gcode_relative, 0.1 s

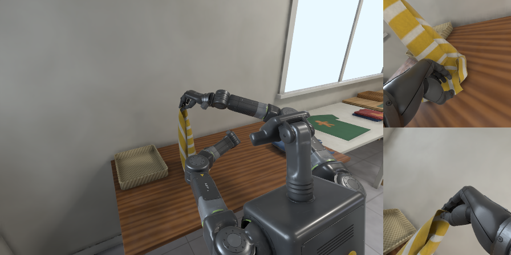R 735 65 383, 61 38 -69, 59 36 72, 0, tips 16 37 125, 21 51 126, 4 49 127, -13 47 121, -28 49 109. L 659 -43 49, 20 0 -98, -63 -77 -13, 27, tips 14 -26 124, 23 -68 127, 2 -69 128, -13 -68 122, -29 -69 110. Base. Camera -160 429 701, 83 -38 -41, -44 -90 -5

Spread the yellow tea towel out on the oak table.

T2 G91 G1 X0.8 Y1.4 Z-1.2 A0.2 B1.1 C-0.4 S43.1
T2 M100 (index) -0.1 -0.1 -1.1
T2 M100 (middle) 0.3 -1.8 -0.3
T2 M100 (ring) 0.3 -1.6 -0.3
